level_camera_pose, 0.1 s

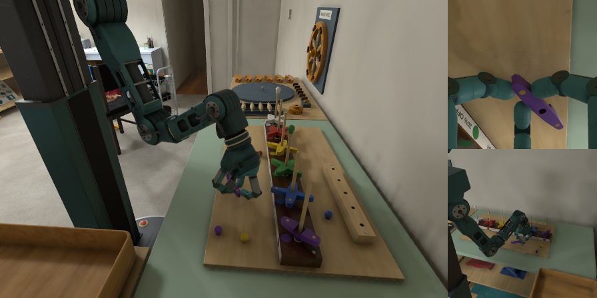R 32 432 507, -4 99 16, -68 -14 72, 19, tips 0 -17 136, 17 10 137, -15 8 136. Base. Camera 476, -1 51 86, 100 1 0
R508608377496599516432486572019t500500500i500500500m500500500 B500500500

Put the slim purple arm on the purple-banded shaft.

R508607376496599516433486572004t500501499i495497497m503498498
